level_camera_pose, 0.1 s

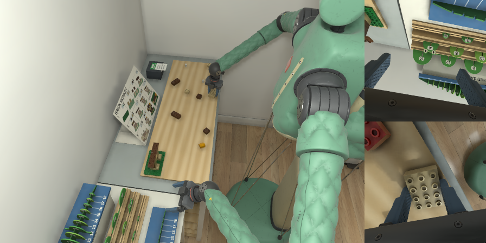R 202 1321 1365, 0 100 0, 88 0 -48, 47. L -55 1161 527, -74 64 18, -24 0 -97, 110. Base. Camera 2112, -1 77 64, 100 1 0
R551830591500600500588500452047 L486790382426564518476500403110 B500500500

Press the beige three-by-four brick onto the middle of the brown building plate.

R550827591500600500588500452037
